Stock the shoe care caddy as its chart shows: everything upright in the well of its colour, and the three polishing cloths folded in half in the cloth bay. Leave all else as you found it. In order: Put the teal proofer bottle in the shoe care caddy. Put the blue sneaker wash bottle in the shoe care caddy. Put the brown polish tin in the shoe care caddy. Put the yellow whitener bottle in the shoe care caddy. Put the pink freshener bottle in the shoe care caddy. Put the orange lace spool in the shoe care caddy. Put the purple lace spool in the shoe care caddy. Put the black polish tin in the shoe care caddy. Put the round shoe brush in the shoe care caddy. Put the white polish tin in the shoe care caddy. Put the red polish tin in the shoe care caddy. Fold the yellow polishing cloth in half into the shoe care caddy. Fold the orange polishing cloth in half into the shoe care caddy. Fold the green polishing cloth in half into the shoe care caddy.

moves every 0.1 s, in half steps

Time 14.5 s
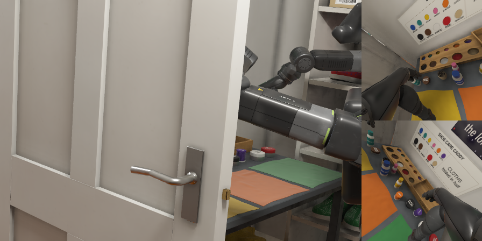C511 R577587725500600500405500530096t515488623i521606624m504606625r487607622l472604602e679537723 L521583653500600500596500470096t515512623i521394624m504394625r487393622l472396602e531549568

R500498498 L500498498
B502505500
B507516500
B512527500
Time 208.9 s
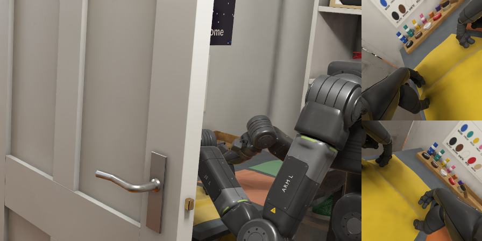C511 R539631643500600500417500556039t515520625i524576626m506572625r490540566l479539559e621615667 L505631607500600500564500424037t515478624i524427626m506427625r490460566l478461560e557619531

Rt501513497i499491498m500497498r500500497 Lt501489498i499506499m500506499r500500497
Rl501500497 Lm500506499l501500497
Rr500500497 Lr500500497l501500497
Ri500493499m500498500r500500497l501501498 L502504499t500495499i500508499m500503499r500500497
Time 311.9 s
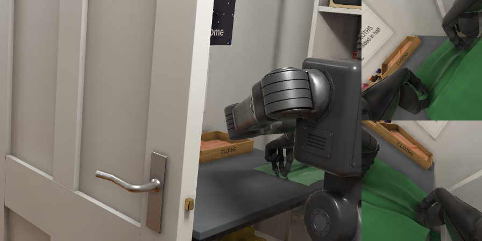C511 R626631744499600501434498575000t515536625i524549625m506549625r490540564l479539557e688602666 L594630712499600502549502413010t515478624i523455624m506451626r490460566l478461560e550576633

Rr500500497l501501497 Lt501484498i499503499m499504497r500500497
Rr500500497 Lt501486497i499502499m499504498l501500497
Rr500500497l500500498 Lt501490498m499504499r500500497l501500497
Rr500501497l500500498 Lt501491498m500503499r500500497
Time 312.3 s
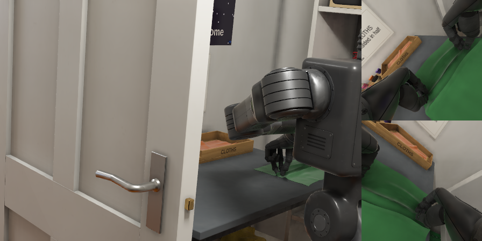C511 R626631744499600501434498575000t515536625i524549625m507549625r490540560l479540554e688602666 L594631712499600502549502413000t515468623i523456624m505455623r491460563l479461557e550576633

Rl500500498 Ll501500498
Rr500501498l500501498 Lr500500497l500500498
Rr500501498 Ll500500498
Rt502520493i497493497m499492496 Lt501487496i498505498m499505498r499500497l500500498
Rt503526489i496490496m498489494r499501499 L499500498t502480493i497509496m499508496r499499498l500499498
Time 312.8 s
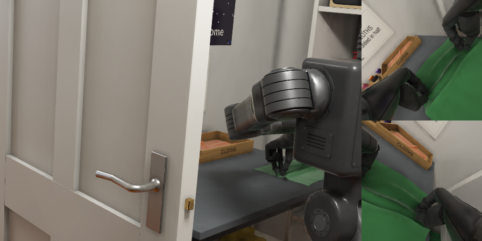C511 R626631744499600501434498575000t515536625i524549625m507549625r490541557l478541551e688602666 L594631712499600502549502413000t515468624i523455624m506456624r491460559l479461554e550576633

R498502500t503527489r499501499l500501500 L500498498
Ri497489495 L501498496t502480493r500499499
R499500498r500501499 Lt502479493r500499499l500499499
L503498495m499507495
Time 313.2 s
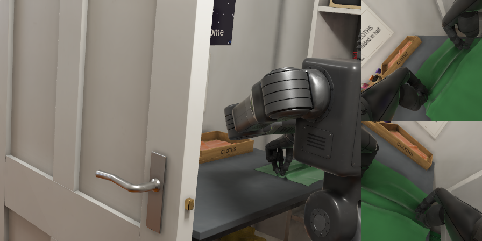C511 R626630744499600501434498575000t515537625i524548625m508549625r490542556l478542551e688602666 L594631712498600502549502413000t516467624i522456624m506457624r490459557l479460552e550576633

Lr500499499l500499499e501494502
Lt502479492r500499499l500499499
hold
Lr500498499
Rl500500499
hold
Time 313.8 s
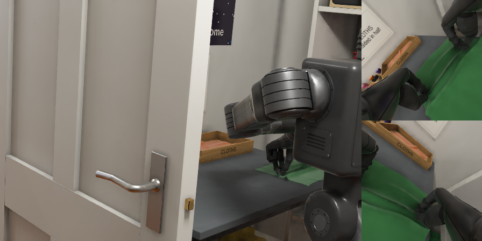C511 R626630744499600501434498575000t515537625i524548625m508549625r490543556l478542551e688602666 L595631712498600502549503413000t516466624i523455624m506456624r490457556l478458551e550575634

hold
R499496498 L500494498
R499494498 L500490498
R499488498 L500486498
R500484498 L499484496
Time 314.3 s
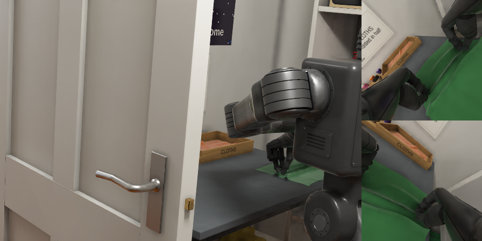C511 R626630744499600501434498575000t515537625i524548625m508549625r490543556l478542550e688602666 L595630712498600502549502413000t516466624i523455624m506456623r490457556l478458551e550575634

R500480498 L499482496
R500480498 L499480498
R499480498 L499480498
R499482498 L499482498
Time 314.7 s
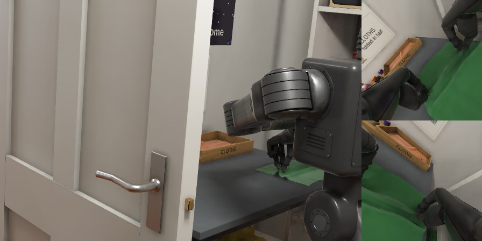C511 R626627744499600501434498575000t515537625i524548625m508549625r490543556l478542550e688601667 L595626712499600502549502413000t515466623i523455624m506456623r490457556l478458551e549574634

R499484498 L499486498
R500486498 L499488498
hold
hold
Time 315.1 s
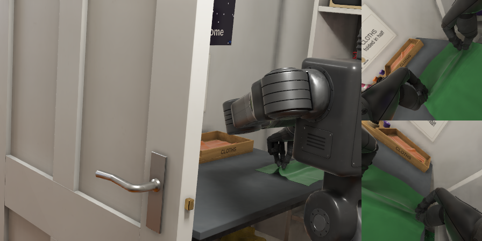C511 R626625744499600501434498575000t515537625i524548625m508549625r490543556l478542550e688600668 L595624712498600502549502413000t515466623i523455624m506456623r490457556l478458551e549573634

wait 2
R497492497 L499494498
R497488497 L497488495502500500500
R495484497502500500500 L495484495
R495482495 L495482495
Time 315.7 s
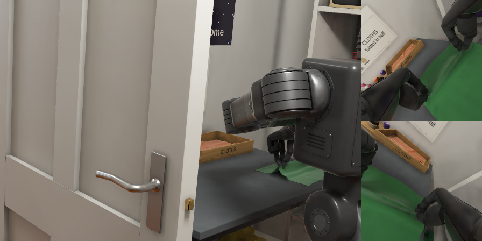C511 R626623744499600502434498575000t515537625i524548625m508549625r490543556l478542550e688600668 L594623712498600503549503413000t515466623i523455624m506456623r490457556l478458551e548573634

R495476495501500502500 L495478497502500500500
R493472496 L493474496
R491470496501498502500 L491470496
R489468495504498501500 L488468497502500500500
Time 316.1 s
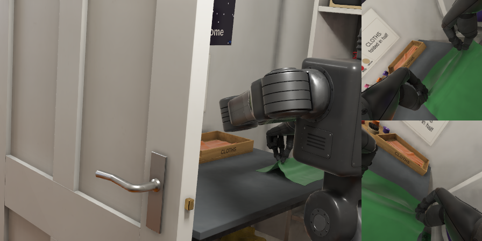C511 R624619744497600502434497575000t515537625i524548625m508549625r490543556l478542550e688599669 L593619711498600504549504413000t515466623i523455624m506456623r490457556l478458551e546571635

R486466497505500503500 L484464498503500503500e487480503
R484462498505500503500 L484462498505500503500e485478503
R480460499505500505500 L480460499507500504500e483478502
R477458503506498508500 L478460499509500504500
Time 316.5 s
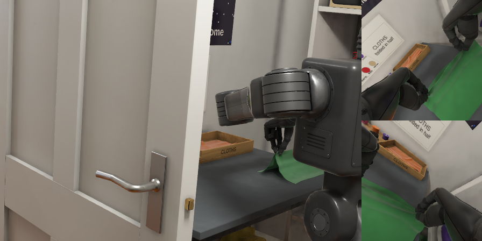C511 R622612744495600506434493575000t515537625i524548625m508549625r490543556l478542550e686598671 L590612712496600507549508413000t515466623i523455624m506456623r490457556l478458551e543567635

R472458504510498509500 L473458502511500507500
R470458505510498509500 L470458503511500507500
R470460505510500509500 L470460505511500507500
R470460507508500508500 L468462507511500507500
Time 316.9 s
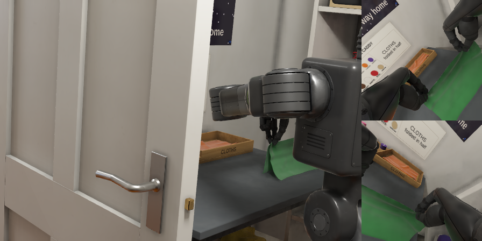C511 R616605746489599512434484573000t515537625i524548625m508549625r490543556l478542550e683597673 L584604713492599514549516414000t515466623i523455624m506456623r490457556l478458551e538564634

R470460505510498509500 L470462507511500507500
R470460507510498509500 L470462507511500507500
R470460505510498509500 L470460505511500507500e478476497
R470462505508500508500 L470462505511500507500e478464499
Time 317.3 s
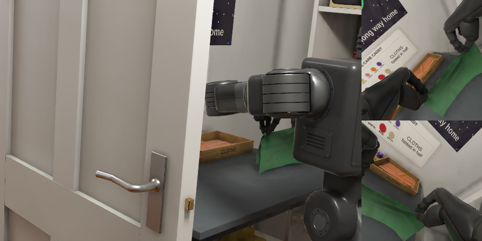C511 R610598748484597518434476571000t515537625i524548625m508549625r490543556l478542550e680597675 L579597715488597521547524415000t515466623i523455624m506456623r490457556l478458551e534561634

R472464506508500508500 L470464505509500504500e478458499
R474466506508498508500 L474466504509500504500e482466498
R476470505506498508500 L477470503507500504500e484478496
R479472503507500506500 L479472503507500504500
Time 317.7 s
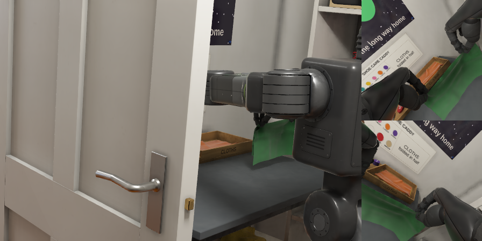C511 R604591750479595523435469569000t515537625i524548625m508549625r490543556l478542550e676596677 L573591717485595527547531417000t515466623i523455624m506456623r490457556l478458551e530554633

R481476502507500506500 L481476502507500504500
R483476502 L483476502507500504500
R485480501505498503500 L485480501505500503500
R487482501503500503500 L487482501505500503500
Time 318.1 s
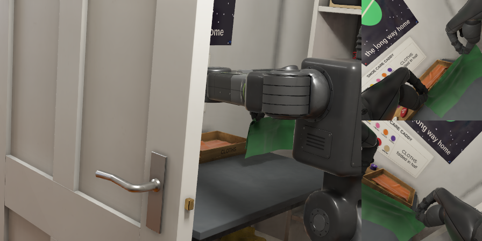C511 R601587751476594526436465568000t515537625i524548625m508549625r490543556l478542550e674595678 L570587718483594531546535419000t515466623i523455624m506456623r490457556l478458551e527553632

R490486500503500503500 L490486500
R492488500 L492490500
R496492499 L494492499502500500500
R499494498502500500500
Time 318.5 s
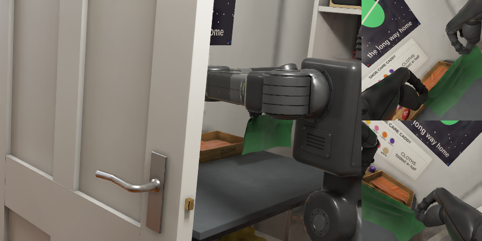C511 R600585752475593527436463568000t515537625i524548625m508549625r490543556l478542550e672595678 L568585719482593532546537419000t515466623i523455624m506456623r490457556l478458551e527552632

hold
hold
hold
hold
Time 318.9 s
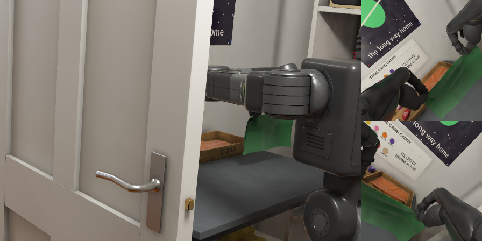C511 R600585751475593528436462567000t515537625i524548625m508549625r490543556l478542550e673595678 L568585719481593533546538419000t515466623i523455624m506456623r490457556l478458551e526552632

hold
hold
hold
hold
hold
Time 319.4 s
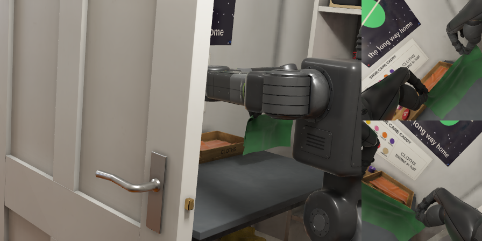C511 R600585751475593528436462567000t515537625i524548625m508549625r490543556l478542550e673595678 L568585719481593533546538419000t515466623i523455624m506456623r490457556l478458551e526552632

B506500505
B519500514
B533500525
B542500532
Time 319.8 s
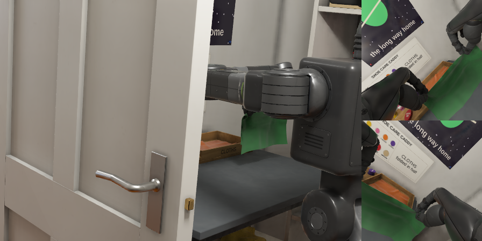C511 R591584755473592527434462565000t515537625i524548625m508549625r490543556l478542550e666595686 L561584721480592533548539421000t516466623i523455624m506456623r490457556l478458551e521552635

B543501532
L498500500 B536501527
B521500516
hold
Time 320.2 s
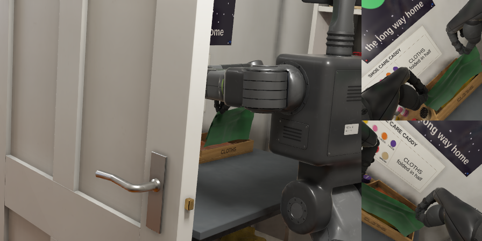C511 R568586768472593524429463560000t515537625i524548625m508549625r490543556l478542550e650595702 L540586732478593530555537425000t516466623i523455624m506456623r490457556l478458551e510552640

hold
hold
hold
hold
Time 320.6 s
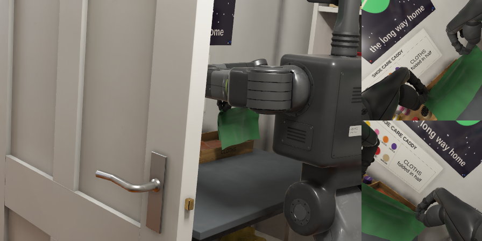C511 R570585766471592525429462560000t515537625i524548625m508549625r490543556l478542550e650595702 L543584730478592531554538425000t516466623i523455624m506456623r490457556l478458551e510552640

hold
hold
hold
hold
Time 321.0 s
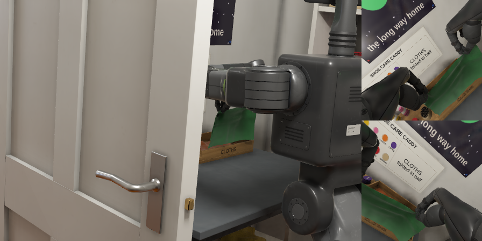C511 R569585767472593525429462560000t515537625i524548625m508549625r490543556l478542550e650595702 L542585731478593531554538425000t516466623i523455624m506456623r490457556l478458551e510552640

hold
hold
hold
R498494500 L498496500
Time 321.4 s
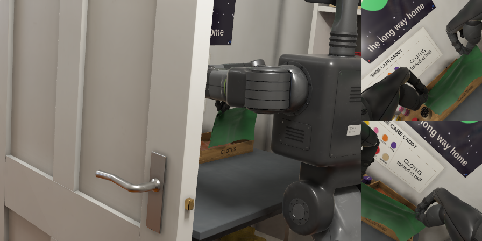C511 R569585767472593525429462560000t515537625i524548625m508549625r490543556l478542550e650595702 L542585731478593531554538425000t516466623i523455624m506456623r490457556l478458551e510552640

R496492501 L495492503
R493488504 L492490506502502500500
R490488508502502500500 L490488508
R487486511501502502500 L485488511502502500500
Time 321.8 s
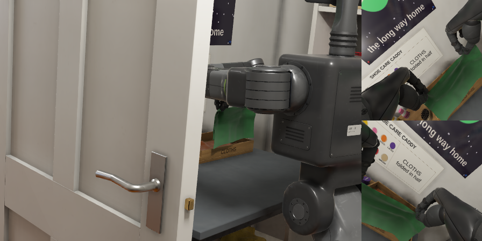C511 R568584768472593525430462560000t515537625i524548625m508549625r490543556l478542550e649594703 L541584732478592531554538425000t516466623i523455624m506456623r490457556l478458551e510551640

R485488513501502502500 L485486513502502500500
R484488517501502502500 L482488516502504500500
R481488518501504502500 L477488519501504502500
R479488522501504502500 L474490523503504503500
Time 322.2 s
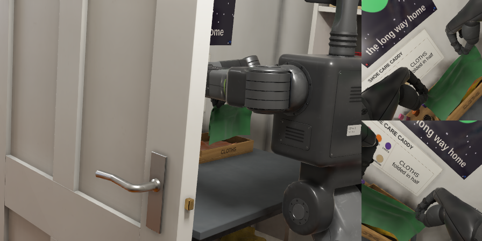C511 R565582772471592526431461561000t515537625i524548625m508549625r490543556l478542550e645592704 L538582736478592532552539424000t516466623i523455624m506456623r490457556l478458551e510551640

R474492523503504503500 L472492524
R469494528 L469496528506504501500
R467498529505502503500 L467500529505504503500e500498500
R464498531505502505500 L462500530505504503500
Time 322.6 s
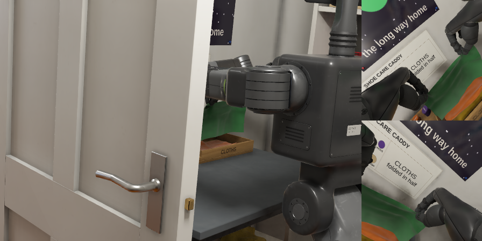C511 R560581778470591528433459562000t515537625i524548625m508549625r490543556l478542550e639590706 L532582742477591535549542424000t516466623i523455624m506456623r490457556l478458551e510551640

R462500532505504505500 L459498534505504503500
R461500534505504505500 L459498536506506501500
R461498534505504503500 L459500536505506503500
R461500534505504503500 L459500534505506503500
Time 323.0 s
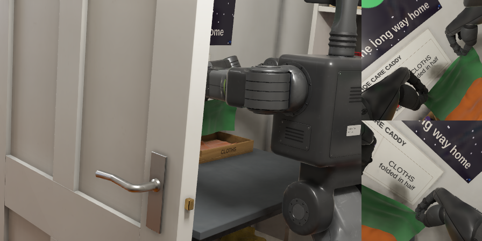C511 R552582785467589531436455562000t515537625i524548625m508549625r490543556l478542550e632587707 L524582750477589539546545423000t516466623i523455624m506456623r490457556l478458551e510551640

R461498534505504505500 L461500534507504504500
R464500531505504505500 L462502532507504504500
R467502529 L464504531505504503500e518500510
R469508526505504503500 L467508525505504503500
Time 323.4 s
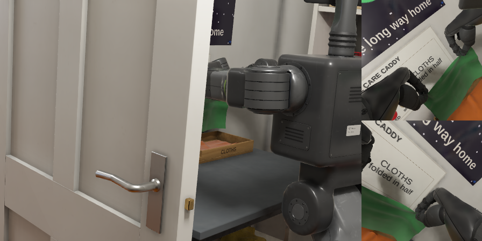C511 R545583792466588534438452562000t515537625i524548625m508549625r490543556l478542550e625583708 L516583757476587542543549424000t516466623i523455624m506456623r490457556l478458551e513552642

R474512523 L472512522506504501500
R480520514503504503500 L480522514504504501500
R488522509503502503500 L486524509504504501500
R488524506503502503500 L488522507
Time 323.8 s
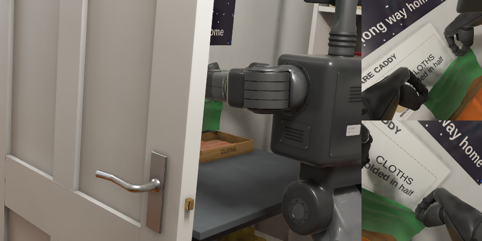C511 R541586796465586537440449562000t515537625i524548625m508549625r490543556l478542550e621581708 L512587761476586545540551424000t515466623i523455624m506456623r490457556l478458551e515554643

R490520506 L488518507
R488512506 L488514507
R488508506 L486510505
R488502506 L488504506
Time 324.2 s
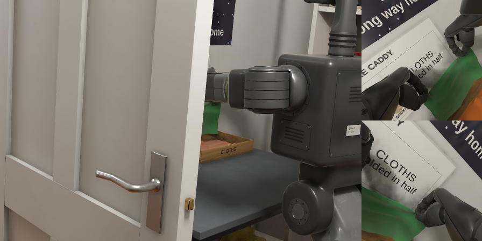C511 R539590798465586537441448562000t515537625i524548625m508549625r490543556l478542550e619581707 L510590763476586546540551424000t515466623i523455624m506456623r490457556l478458551e518556644

R491500504 L491502504
hold
hold
hold
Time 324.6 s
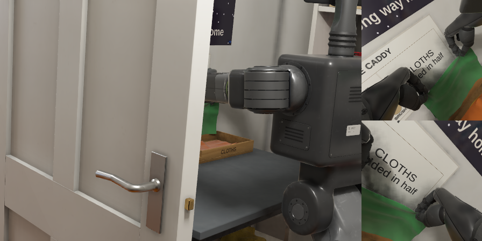C511 R537591799465586538441448562000t515537625i524548625m508549625r490543556l478542550e617579707 L508591765477586546540551424000t515466623i523455624m506456623r490457556l478458551e520556645

hold
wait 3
R501496496
hold
hold
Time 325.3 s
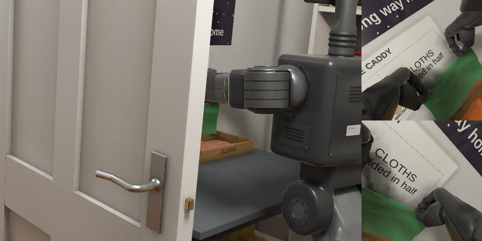C511 R537590799465586538441448562000t515537625i524548625m508549625r490543556l478542550e617579707 L508591764476586546540551424000t515466623i523455624m506456623r490457556l478458551e520556645

R503500495 L501500494
R504504493 L504504493
R506508493 L504510493
R506508491 L504510491
